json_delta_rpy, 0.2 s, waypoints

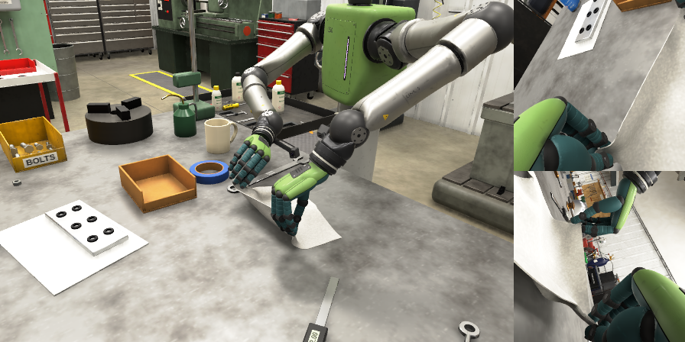R 546 341 953, 71 31 -63, 3 88 47, 0, tips 16 39 125, 21 53 126, 3 49 127, -12 47 122, -27 49 109. L 510 555 955, 3 13 -99, -98 21 0, 0, tips 16 -40 126, 22 -54 127, 4 -51 126, -13 -47 121, -28 -49 110. Camera 799 1168 1398, -30 -85 -43, -94 33 1

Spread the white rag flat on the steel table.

{"right": {"position": {"x": 11.8, "y": 1.7, "z": -6.8}, "rotation": {"roll": 1.0, "pitch": 6.4, "yaw": -6.6}, "thumb": {"thumb_x": 0.0, "thumb_y": 15.8, "thumb_z": -5.5}, "index": {"index_x": -0.9, "index_y": -9.3, "index_z": -3.3}, "middle": {"middle_x": 1.0, "middle_y": -5.0, "middle_z": -2.3}, "ring": {"ring_x": 0.0, "ring_y": 0.3, "ring_z": 0.0}, "little": {"little_x": 0.1, "little_y": 0.8, "little_z": 0.0}}, "left": {"position": {"x": 11.2, "y": 3.1, "z": -8.2}, "rotation": {"roll": 0.1, "pitch": -0.1, "yaw": -0.1}, "thumb": {"thumb_x": 0.4, "thumb_y": -16.1, "thumb_z": -5.6}, "index": {"index_x": -1.9, "index_y": 11.2, "index_z": -4.0}, "middle": {"middle_x": 0.8, "middle_y": 4.0, "middle_z": -2.6}, "ring": {"ring_x": 0.1, "ring_y": 0.0, "ring_z": -0.2}, "little": {"little_x": 0.1, "little_y": 0.0, "little_z": 0.0}}}
